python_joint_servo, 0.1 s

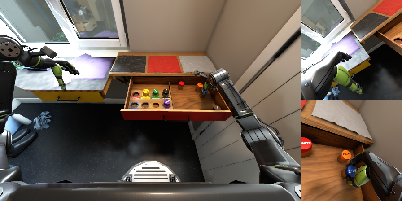R joints 43 38 -29 85 21 -85 50, 593 -369 50, 1 0 -100, 83 -55 1, 33, tips 15 21 124, 23 68 125, 7 70 125, -10 40 61, -21 40 56. L joints 47 57 -10 108 60 -101 21, 480 382 239, 0 0 -100, -100 0 0, 96, tips 15 12 123, 21 -106 124, 4 -106 125, -13 -107 122, -28 -104 102. Torso joints 240. Base. Head 0 50. Camera 99 1 543, 64 0 -77, 0 -100 0
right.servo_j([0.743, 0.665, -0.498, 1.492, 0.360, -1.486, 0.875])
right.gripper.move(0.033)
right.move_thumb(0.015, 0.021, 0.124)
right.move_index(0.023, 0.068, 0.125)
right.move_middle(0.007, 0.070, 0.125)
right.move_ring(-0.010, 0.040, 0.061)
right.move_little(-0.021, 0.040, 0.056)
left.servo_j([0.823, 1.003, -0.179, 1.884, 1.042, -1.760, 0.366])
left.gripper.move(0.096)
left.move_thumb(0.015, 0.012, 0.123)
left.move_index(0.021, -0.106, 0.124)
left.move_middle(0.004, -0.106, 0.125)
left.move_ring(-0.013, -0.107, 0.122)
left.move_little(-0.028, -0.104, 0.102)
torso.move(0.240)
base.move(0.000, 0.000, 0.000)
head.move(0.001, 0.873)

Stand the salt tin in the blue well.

right.servo_j([0.743, 0.665, -0.498, 1.493, 0.361, -1.487, 0.875])
right.gripper.move(0.018)
right.move_thumb(0.016, 0.034, 0.122)
right.move_index(0.023, 0.063, 0.124)
right.move_middle(0.006, 0.063, 0.123)
right.move_ring(-0.010, 0.040, 0.059)
right.move_little(-0.021, 0.040, 0.054)
base.move(0.000, 0.000, -0.001)
head.move(0.004, 0.872)
